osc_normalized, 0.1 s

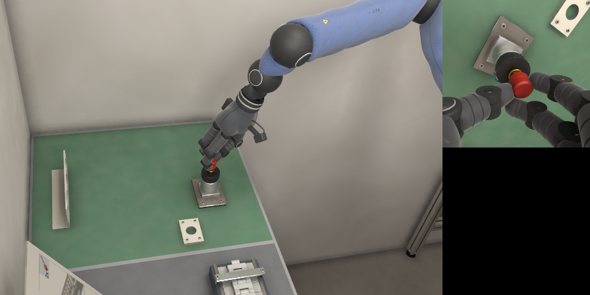R 715 -357 121, 33 11 -94, 50 82 28, 2, tips 0 -13 174, 15 23 179, -15 -2 171. Base. Camera 522 580 1007, 14 -73 -66, -96 -26 9

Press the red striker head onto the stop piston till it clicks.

[0.000, 0.000, 0.007, 0.000, 0.000, 0.000, 0.98, 0.000, -0.014, 0.000, 0.000, 0.013, 0.000, 0.000, 0.019, 0.000, 0.000, 0.000, 0.000]
